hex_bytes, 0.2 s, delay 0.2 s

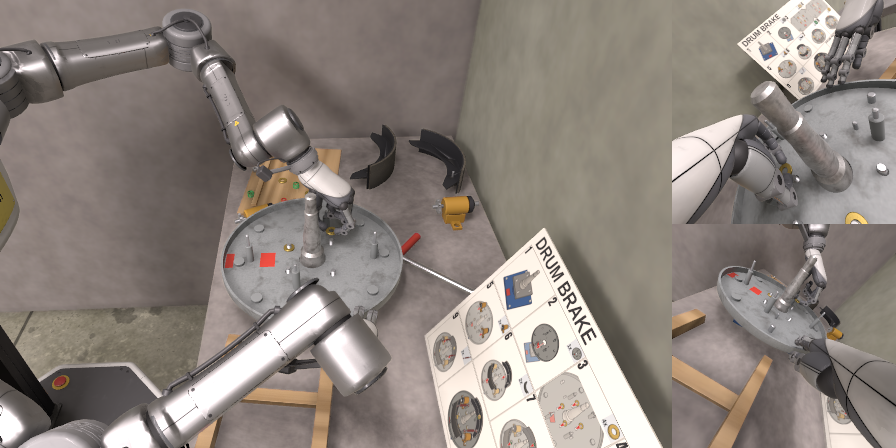R 21 724 469, 0 100 1, 12 -1 99, 39, tips 31 105 101, 29 155 105, 5 165 110, -19 156 105. L -8 689 780, 0 100 0, -93 0 37, 6, tips 17 -35 123, 19 -67 124, 7 -47 72, -11 -45 64. Base. Camera 804, 0 65 76, 100 0 0

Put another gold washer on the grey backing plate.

800800800800800800A3E80080080080080080080180D7F7800800800800800800800800800FFF800800800800800800800800800800800800800800800
